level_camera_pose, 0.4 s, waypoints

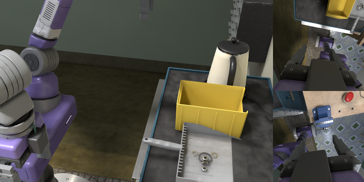R -210 481 388, 0 100 0, -21 0 -98, 94. L 32 406 1020, 0 100 0, -21 0 -98, 80. Camera 779, -1 59 81, 100 1 0
R447620347500600500479500402094 L508601505500600500479500402080

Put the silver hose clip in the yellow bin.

L518617486507600496469498405066
